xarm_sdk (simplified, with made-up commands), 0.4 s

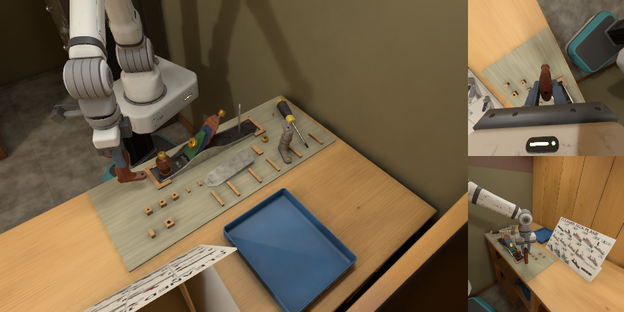R 398 -356 951, 0 0 -100, -73 68 0, 23. Camera 893 -594 1510, -38 54 -75, 81 58 1
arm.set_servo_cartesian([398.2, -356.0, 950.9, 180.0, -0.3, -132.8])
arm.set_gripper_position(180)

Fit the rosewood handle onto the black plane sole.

arm.set_servo_cartesian([432.0, -268.9, 1012.1, 180.1, -0.1, -179.6])
arm.set_gripper_position(135)
